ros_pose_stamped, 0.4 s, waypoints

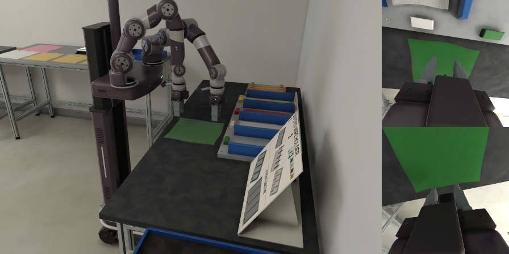R 297 -90 932, -1 0 -100, -5 -100 0, 42. L 488 -98 934, 1 0 -100, -5 -100 0, 44. Base. Camera 734 -1507 1567, -23 87 -44, 97 26 0
right_pose: {position: {x: 0.2966, y: -0.0898, z: 0.9320}, orientation: {x: 1.000, y: -0.027, z: -0.004, w: 0.001}}
right_gripper: {position: 0.0423}
left_pose: {position: {x: 0.4879, y: -0.0982, z: 0.9340}, orientation: {x: 1.000, y: -0.025, z: 0.003, w: 0.001}}
left_gripper: {position: 0.0436}
base: {forward: 0.0000, left: 0.0000, turn_left: 0.000}

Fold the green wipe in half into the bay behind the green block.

right_pose: {position: {x: 0.2957, y: -0.0872, z: 0.8556}, orientation: {x: 1.000, y: -0.027, z: -0.003, w: 0.001}}
left_pose: {position: {x: 0.4869, y: -0.0972, z: 0.8533}, orientation: {x: 1.000, y: -0.025, z: 0.003, w: 0.001}}
base: {forward: 0.0001, left: 0.0000, turn_left: 0.000}
